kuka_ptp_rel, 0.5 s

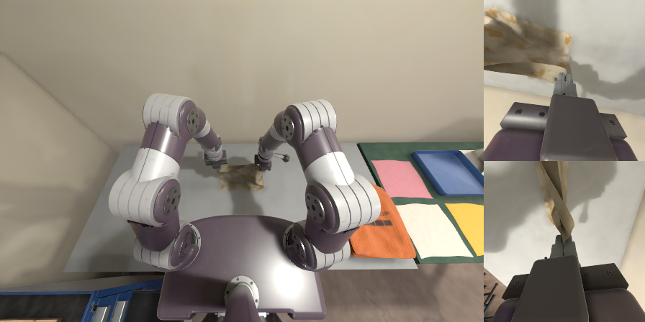R joints -14 18 44 94 -5 19 -72, 418 -103 985, 9 0 -100, 100 1 9, 6. L joints -12 22 35 101 -5 16 -158, 423 116 989, 10 0 -99, -9 100 -1, 2. Torso joints 823. Base. Head 0 57. Camera 12 0 1686, 54 0 -84, 0 -100 0

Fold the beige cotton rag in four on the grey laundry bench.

R: PTP_REL {A1 1.44, A2 12.33, A3 -1.69, A4 -11.17, A5 -0.18, A6 -0.84, A7 -1.26}
R: GRIP(4.6)
L: PTP_REL {A1 1.42, A2 11.78, A3 -1.58, A4 -11.14, A5 0.40, A6 -0.29, A7 -1.80}
L: GRIP(4.4)
